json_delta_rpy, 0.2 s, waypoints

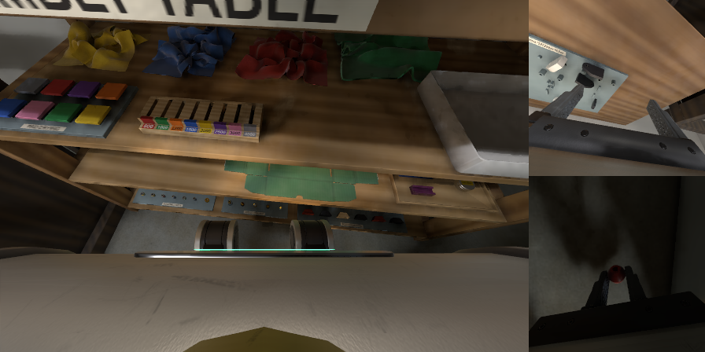R 46 -481 73, -2 -21 -98, -100 -9 4, 28. L 381 342 983, 44 16 -88, -19 98 8, 110. Base. Head 0 62. Camera 104 0 868, 47 0 -88, 0 -100 0

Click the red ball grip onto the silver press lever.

{"right": {"position": {"x": 0.0, "y": 0.0, "z": 5.0}, "grip": 0.00}, "left": {"position": {"x": 0.0, "y": 0.0, "z": 5.0}}}
